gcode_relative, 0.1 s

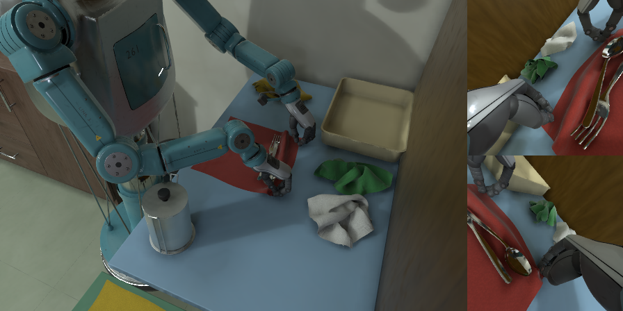R 526 -64 813, -2 -1 -100, 98 21 -2, 0, tips 15 51 119, 21 55 124, 4 53 122. L 541 163 815, -1 0 -100, -95 31 1, 0, tips 15 -42 124, 21 -56 125, 4 -55 125. Base. Camera 661 -713 1582, -26 67 -70, 93 37 0

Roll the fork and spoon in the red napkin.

T2 M100 (thumb) 0.0 -1.2 0.4
T2 M100 (index) 0.0 1.3 0.2
